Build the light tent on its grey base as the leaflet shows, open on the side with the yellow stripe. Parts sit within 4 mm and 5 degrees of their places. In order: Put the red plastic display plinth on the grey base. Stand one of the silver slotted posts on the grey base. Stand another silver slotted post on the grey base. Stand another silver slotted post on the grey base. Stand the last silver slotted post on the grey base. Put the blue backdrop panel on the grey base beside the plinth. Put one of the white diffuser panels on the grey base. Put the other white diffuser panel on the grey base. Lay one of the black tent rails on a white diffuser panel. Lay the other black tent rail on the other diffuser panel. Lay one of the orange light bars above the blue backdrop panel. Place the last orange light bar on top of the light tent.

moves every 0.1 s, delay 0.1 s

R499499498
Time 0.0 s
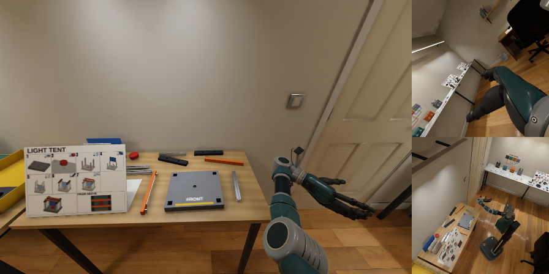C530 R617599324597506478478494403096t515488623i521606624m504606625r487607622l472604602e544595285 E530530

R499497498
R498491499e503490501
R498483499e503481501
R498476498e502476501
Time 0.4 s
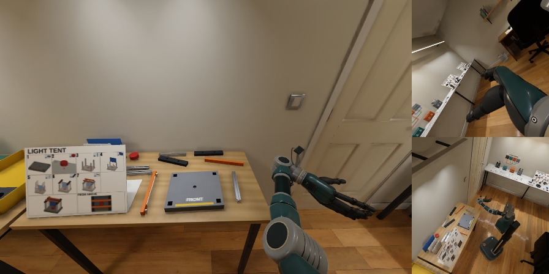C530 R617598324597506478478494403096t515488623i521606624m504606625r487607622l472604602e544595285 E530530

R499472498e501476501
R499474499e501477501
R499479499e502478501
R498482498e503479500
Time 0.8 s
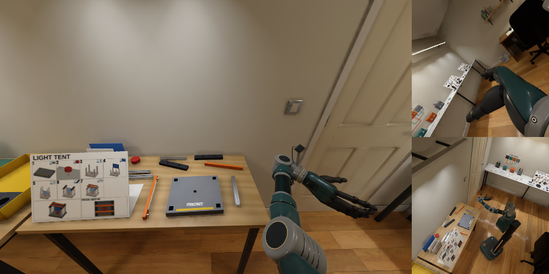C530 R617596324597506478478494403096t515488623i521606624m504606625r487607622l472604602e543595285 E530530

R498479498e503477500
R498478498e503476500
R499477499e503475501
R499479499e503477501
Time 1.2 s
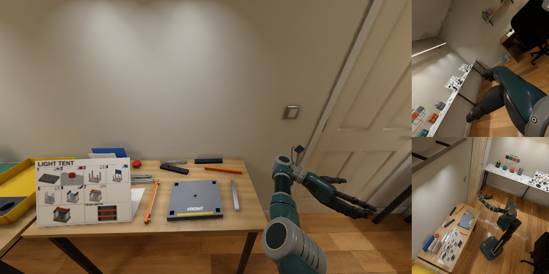C530 R617597324597506478478494403096t515488623i521606624m504606625r487607622l472604602e543596285 E530530

R498481498e503478500
R498486498e504478500
hold
hold
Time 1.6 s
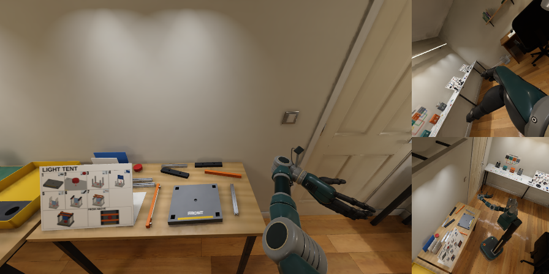C530 R617599324597506478478495403096t515488623i521606624m504606625r487607622l472604602e544596285 E530530

hold
hold
hold
hold
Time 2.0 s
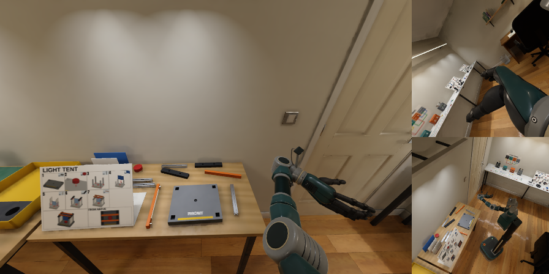C530 R617599324597506478478494403096t515488623i521606624m504606625r487607622l472604602e544595285 E530530

R499498498
R501497497501500498500
R503495496501500497500
R506492495502500496500
R508489494502501494500
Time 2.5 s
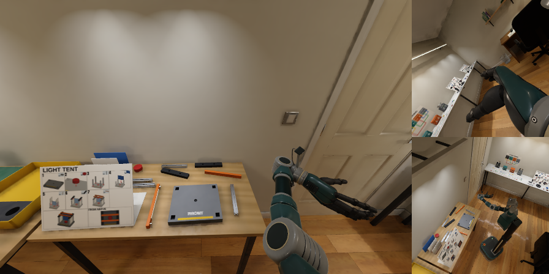C530 R618598323597504478478496403096t515488623i521606624m504606625r487607622l472604602e544595285 E530530

R510487492503501492500e513500497
R512484491503500491500e514503497
R514482490504500490500e514503496
R514479490505500488500e515502496
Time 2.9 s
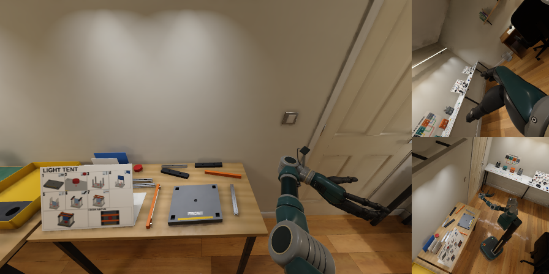C530 R623593320597495477477502403096t515488623i521606624m504606625r487607622l472604602e547597284 E530530

R514477490505499486500e516503495
R513475489505499485500e516503494
R512473489505498484500e517504493
R511471490505497483500e518504491
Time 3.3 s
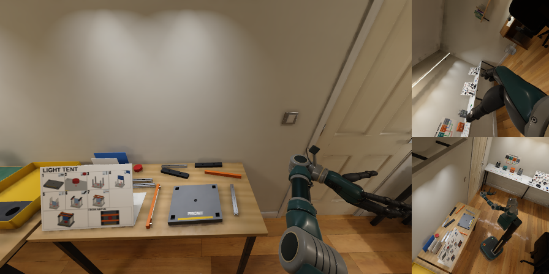C530 R629583317595478477479513403096t515488623i521606624m504606625r487607622l472604602e553599281 E530530

R509469491505496481500e519504489
R506468492504494480500e520506489
R502469494504492479500e520507487
R498469496504491479500e521506486
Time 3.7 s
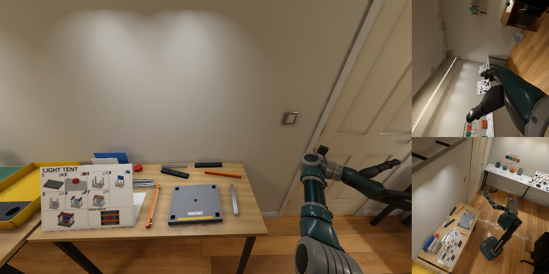C530 R633571313588458479488523403096t515488623i521606624m504606625r487607622l472604602e560602277 E530530

R495470498503489479500e522506485
R491473501502487478500e522507483
R486477505501485478500e522507482
R481482508501482479500e522507480
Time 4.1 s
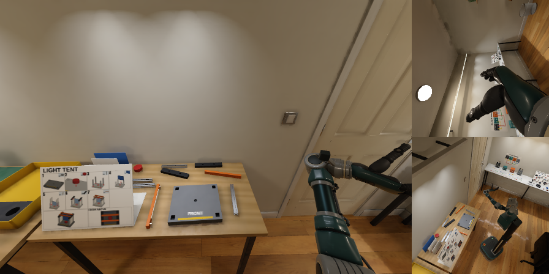C530 R632557313572431490513528405096t515488623i521606624m504606625r487607622l472604602e569605270 E530530

R476486510504475479500e521507479
R471491513510466481500e519506479
R470496514516458486500e519504479
R475500512519453492500e521502478
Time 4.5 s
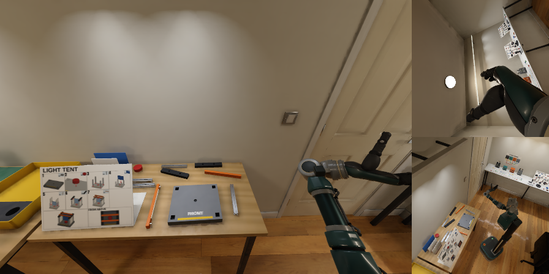C530 R623550317552415504547524415096t515488623i521606624m504606625r487607622l472604602e578608261 E530530

R484500508519453497500e524499474
R494500502516455501500e529496469
R500500498513457505500e534491463
R500503497510458508500e535488458
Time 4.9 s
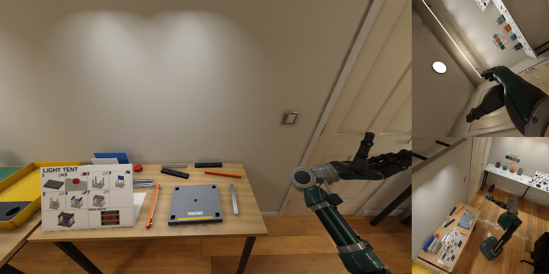C530 R615550322537408510591535479096t515488623i521606624m504606625r487607622l472604602e588609250 E530530

R494506498507459510500e533484456
R485508501501459509500e532479453
R475503506492459503500e530473452
R467495509485463493500e527468454
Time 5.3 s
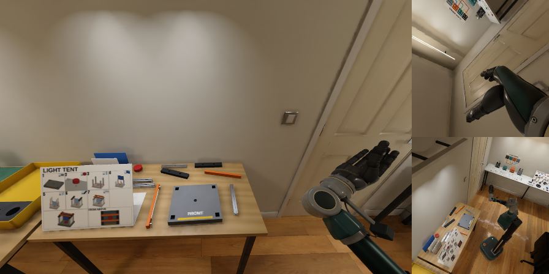C530 R613553323539411525580546538096t515488623i521606624m504606625r487607622l472604602e601602232 E530530

R461489510482469484500e522467460
R458488509482473476500
R455488507484476471500
R452487505488480466500e508480479
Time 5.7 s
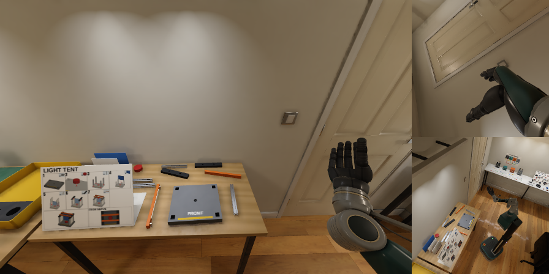C530 R599552328511417554565547560096t515488623i521606624m504606625r488607622l472604602e610590216 E530530

R450485505493483460500e505487488
R450486506498485455500e502493498
R452491508501488451500e501497504
R456498508503491449500e500499509
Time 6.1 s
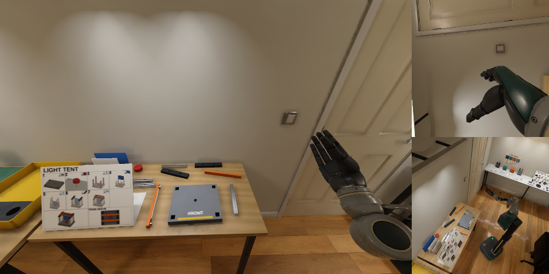C530 R575547331450438561565520574096t515488623i521606624m504606625r487607622l472604602e612583211 E530530

R463506508503493449500e499500511
R471514508503495450500
R479520508503496451500
R487526508502497453500
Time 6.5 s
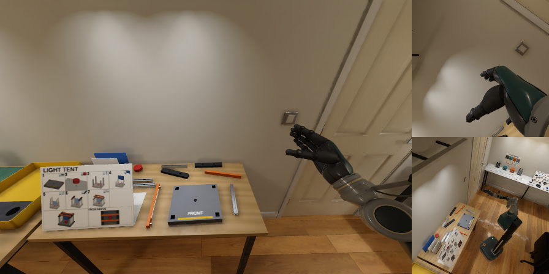C530 R558552334415487552553475581096t515488623i521606624m504606625r487607622l472604602e612582215 E530530

R496529508500497456500e498504510
R503529507498498459500e498503510
R508529504497498462500e499501507
R511526499495498468500e500499503
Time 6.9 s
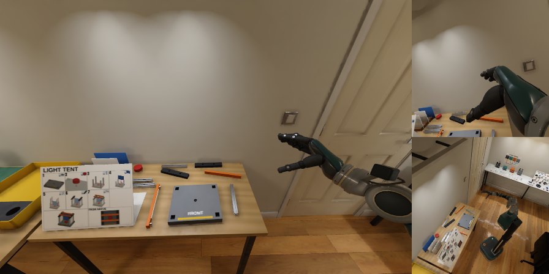C530 R556564337420536548528451582096t515488623i521606624m504606625r487607622l472604602e612583220 E530530

R512523493492498474500e500498501
R511519486489498480500e501498497
R508516480487499486500e502497493
R504512476486499491500e503496490
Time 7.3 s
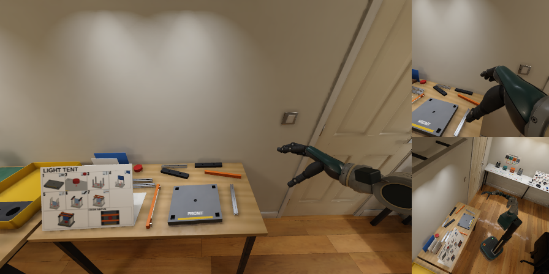C530 R562578335444573539502454589096t515488623i521606624m504606625r487607622l472604602e612582220 E530530

R501509473485500495500e502497491
R500508471485501497500e502496489
R499508471486501499500e502496488
R498506472487501499500e502496489
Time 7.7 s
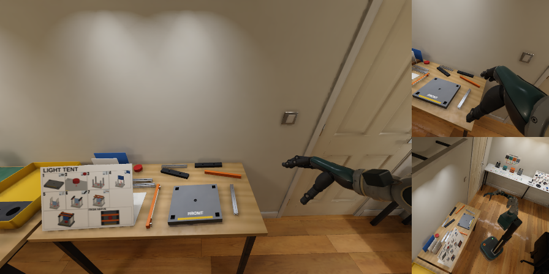C530 R564583323451584523499474596096t515488623i521606624m504606625r487607622l472604602e613581216 E530530

R498505475488501499500e502496489
R498504478489501499500e501495493
R499503481491502499500e501497492
R499502484493502499500e500499495
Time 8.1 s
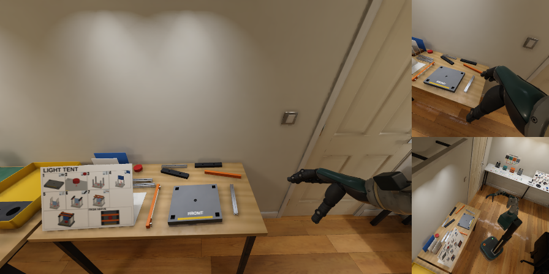C530 R564586312452587509501491600096t515488623i521606624m504606625r487607622l472604602e613579212 E530530

R499502487494501499500
R498502491496500499500
R498501495498500500500
R498500498499500500500
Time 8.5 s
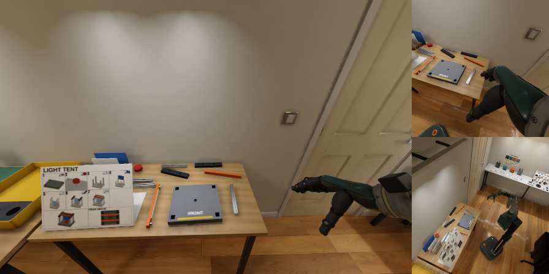C530 R565587307453588503503499600096t515488623i521606624m504606625r487607622l472604602e614578210 E530530

hold
hold
hold
hold
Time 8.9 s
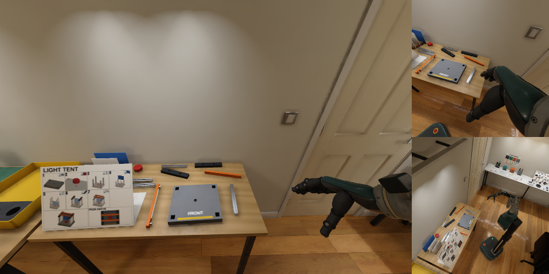C530 R564587306453588501503500600096t515488623i521606624m504606625r487607622l472604602e614578210 E530530

R497499499
hold
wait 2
E495502
E477512
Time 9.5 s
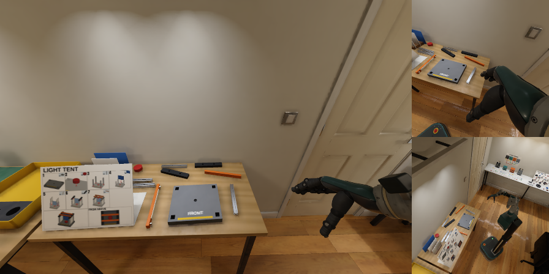C530 R564587306453588501503500600096t515488623i521606624m504606625r487607622l472604602e614578210 E530530

E448527
E413545
E382560
E361571
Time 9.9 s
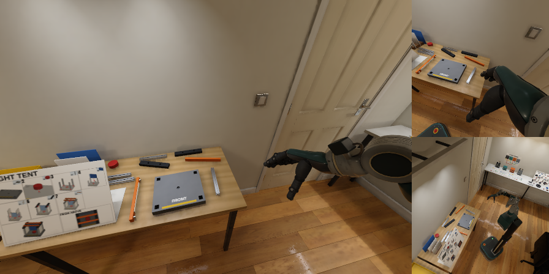C535 R550585317453588493486500599096t515488623i521606624m504606625r487607622l472604602e615576231 E520535

E351576
E354574
E370566
E397553
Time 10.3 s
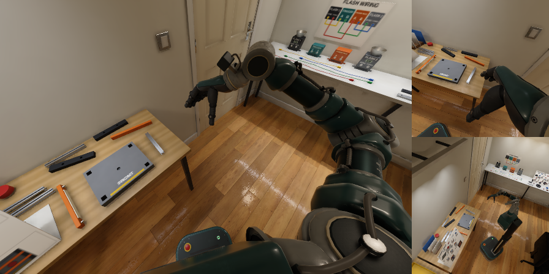C555 R482578336468588466427500569096t515488623i521606624m504606625r487607622l472604602e587569309 E482555

E433534
hold
hold
hold
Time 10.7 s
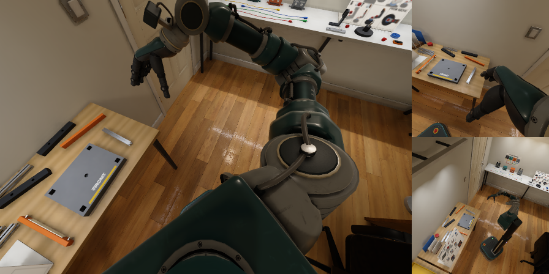C563 R453576330479588458411500545096t515488623i521606624m504606625r487607622l472604602e561567335 E465563

hold
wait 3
B501503502
B503509506
B505517511
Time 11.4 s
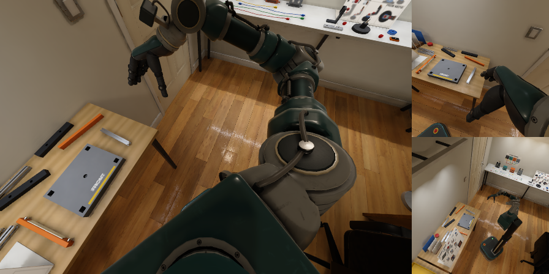C564 R452576330479588458410500544096t515488623i521606624m504606625r487607622l472604602e559566335 E465563

B507526517
B509535522
B511542526
B513548530
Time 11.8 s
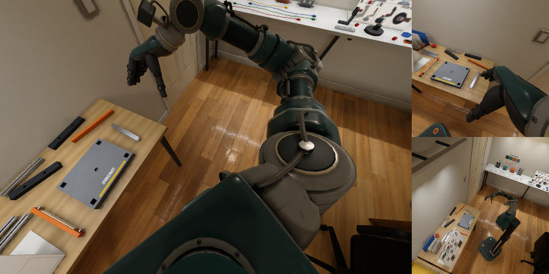C564 R451576330479588457410500544096t515488623i521606624m504606625r487607622l472604602e558567335 E465563

B514554535
B515559538
B516564541
B517567543
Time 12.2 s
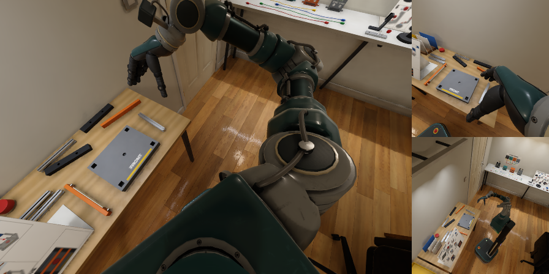C564 R451576330479588458410500544096t515488623i521606624m504606625r487607622l472604602e554566335 E465563

B518569544
B518570545
B518571545
B517570544
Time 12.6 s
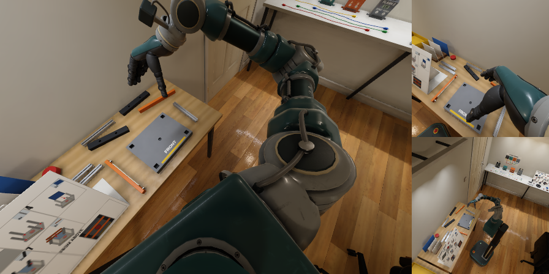C564 R452576330479588458410500544096t515488623i521606624m504606625r487607622l472604602e554566335 E465563

B517568543
B516564541
B515560539
B514556536
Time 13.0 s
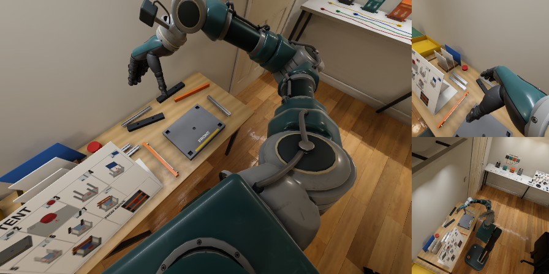C564 R452576330479588458410500544096t515488623i521606624m504606625r487607622l472604602e561566335 E465563

B513550532
B512543528
B510536523
B508529518
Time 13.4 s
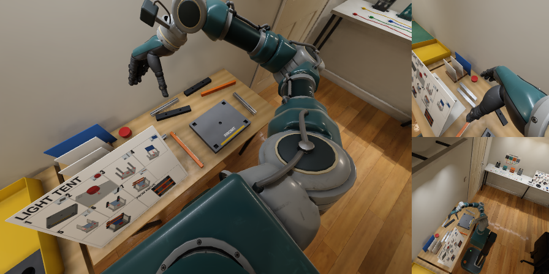C564 R453576330479588458410500544096t515488623i521606624m504606625r487607622l472604602e561566336 E465563

B506521513
B504512508
hold
hold
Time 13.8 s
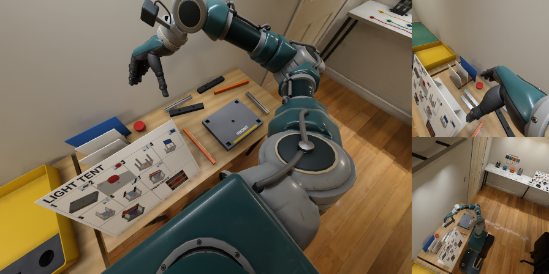C564 R453576330479588458410500544096t515488623i521606624m504606625r487607622l472604602e562566336 E465563

hold
hold
hold
hold
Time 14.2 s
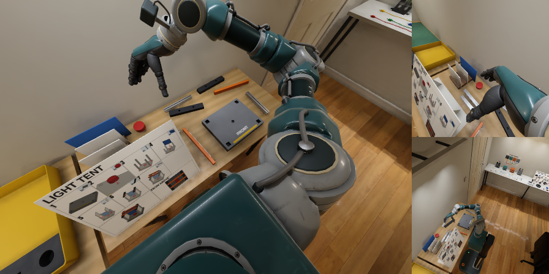C564 R452576330479588458410500544096t515488623i521606624m504606625r487607622l472604602e560566335 E465563

hold
hold
hold
hold
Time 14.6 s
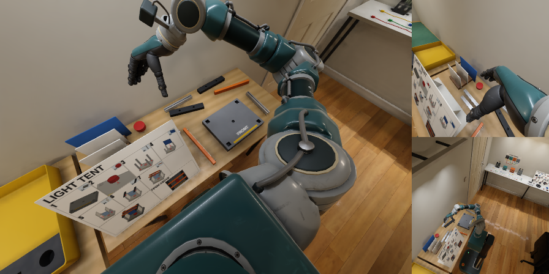C564 R452576330479588458410500544096t515488623i521606624m504606625r487607622l472604602e560566335 E465563

Ri501500500r500487501l500497502
Ri502500500m501500500r500460494l502476507
Ri502500500m502500500r502439468l506444494
Rr503450451l507440465
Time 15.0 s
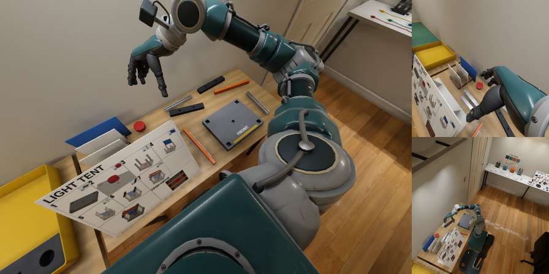C564 R452576330479588458410500544096t515488623i522605624m505606625r487577620l473588608e560566335 E465563

Rr502476457l504463454
Rr501495479l501491465
Rl500500489
Rt500501500i501497501m500499500r500501494l501501495
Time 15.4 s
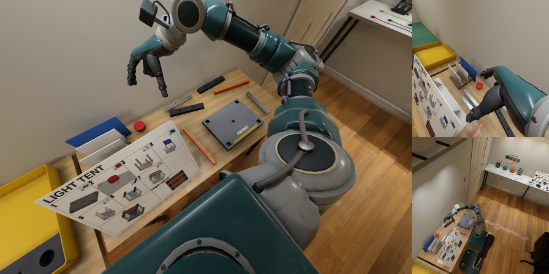C564 R452576330479588458410500544096t515488623i523606624m506606625r490539571l478538563e560566335 E465563

R495505500t500506501i501492501m500493500r500501495
R490513502t500511501m500488500
R482524504t500508501i500495500m500495500
R476533507t500505500i500496500m500495500
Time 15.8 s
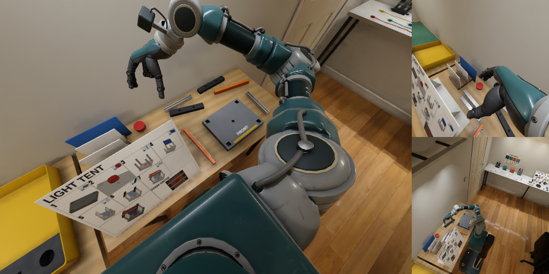C564 R449579331479588458410500544086t515496624i524598625m506597625r490540566l479539560e558568336 E465563

R472539508t500505501m500497500
R470542509t500501500i500499500m500499500
R470543509i500499500m500499500
R470543510
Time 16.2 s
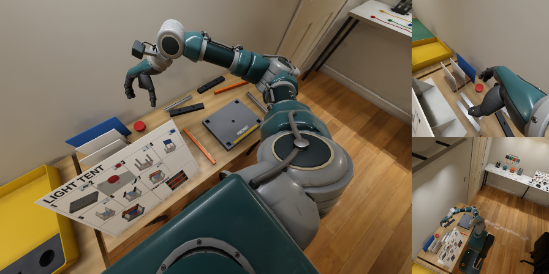C564 R438596335480588457410501544080t515500625i524595625m506595625r490540566l479539560e550576337 E465563

R469542510
R469543510
R469543509e471516497
R469542509
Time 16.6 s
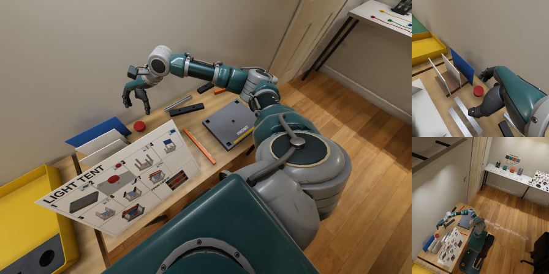C564 R425614340480588457410501544080t515499624i524594625m506595625r490540566l479539560e539584336 E465563

R468541510501501501500
R468542510
R473541508
R480540506
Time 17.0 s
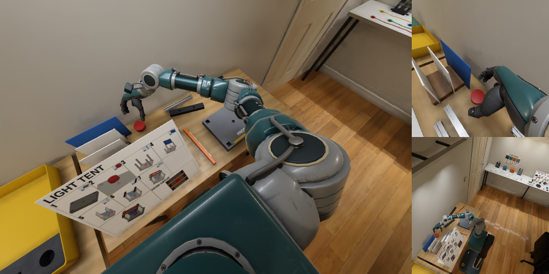C564 R412632345479588457410500544080t515499624i524594625m506595625r490540566l479539560e525591333 E465563

R488534504
R495527501
R499515500
hold
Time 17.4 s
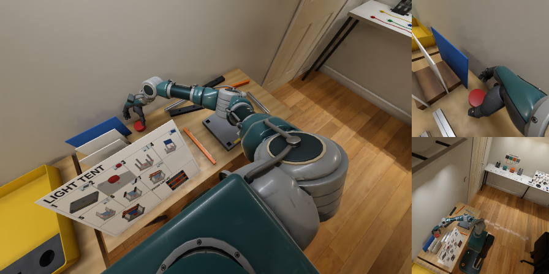C564 R408646346479588457410500544080t515499624i524594625m506595625r490540566l479539560e518597330 E465563

hold
R500499498
hold
R500502499
R500509499501500500500
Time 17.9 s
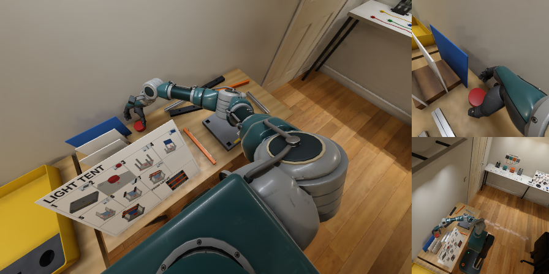C564 R408646346479588458410500544080t515499624i524594625m506595625r490540566l479539560e518597329 E465563

R499516499
R499520499
R499520499
R500519499
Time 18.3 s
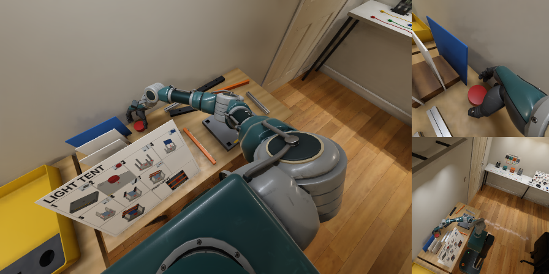C564 R407653347479588458410500544080t515499624i524594625m506595625r490540566l479539560e516600327 E465563

R500515498
R500508499e498501498
Re499499500
hold
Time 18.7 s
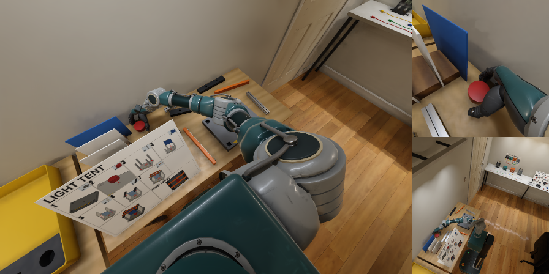C564 R407659347479588458410499544080t515499624i524594625m506595625r490540566l479539560e515602326 E465563

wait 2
Rt500501500i500499500m500499500
Rt500505500i500495500m500495500
hold
Rt500505500i500495500m500495500
R500500498t500505500i500495500m501495500
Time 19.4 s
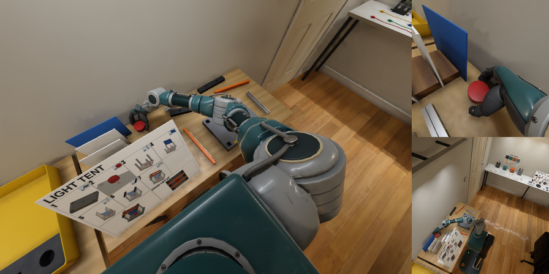C564 R407659347479588458410499544072t515503624i524589625m506590625r490540566l479539560e515602326 E465563

Rt500505500i500495500m501495500
Rt500505500i500495500m500495500
Rt500504500i500495500m500495500
Rt500504500i500495500m500495500
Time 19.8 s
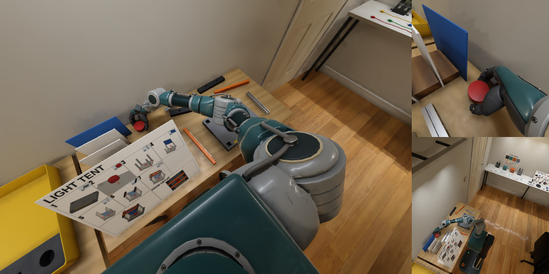C564 R407659347479588458410500544060t515509624i524583625m506584625r490540566l479539560e515602326 E465563

Rt500504500i500495500m500495500
Rt500504500i500495500m500495500
R500499499t500505500i500498500m500498500
Rt501514499i499495500m500495499r500500497l500500498
Rt501522497i499491499m500491498
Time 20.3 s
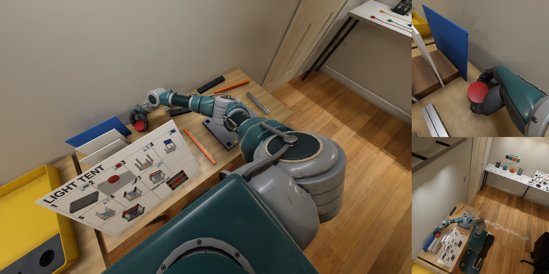C564 R407659347479588458410500544054t515510624i524579626m506580626r490540566l479539560e515602326 E465563

Rt501522496i499490498m500490497r500500497l501500497
Rt501523496i499487498m499488497r500500497
Rr500500497l501501497
Rr500500497
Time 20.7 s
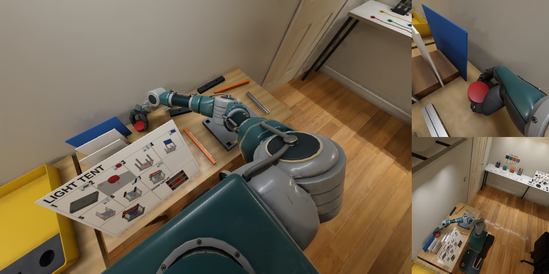C564 R407659347479588458410500544051t515513624i524579625m506580625r490540562l479539556e515602326 E465563

Rr500500497l500500498
Rr500501497l500500498
hold
hold
R501499499m500488497r500501498l500501498
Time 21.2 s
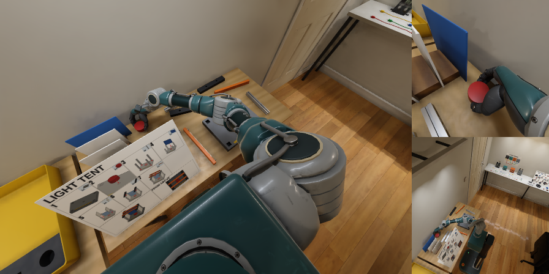C564 R407659347479588458410500544051t515513624i524579625m506580625r490541558l479540553e515602326 E465563

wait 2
Rt502523496r499501499l500501499
hold
R500496499
R500486499
